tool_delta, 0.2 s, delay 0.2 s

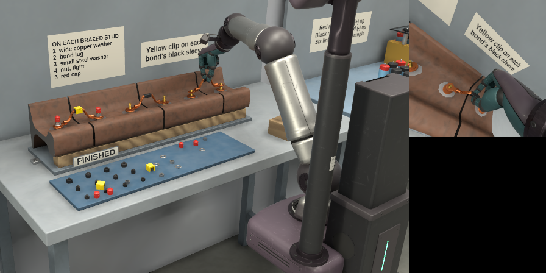R 32 587 1789, -2 100 3, -61 -3 79, 0, tips 15 35 124, 16 56 126, 7 44 67, -10 42 59, -22 41 53. Base. Camera 1539, 2 41 91, 100 -4 0

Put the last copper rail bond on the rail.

R500499512500500500500t501507498i501493498m500500500r500499500l500500500 B500500500
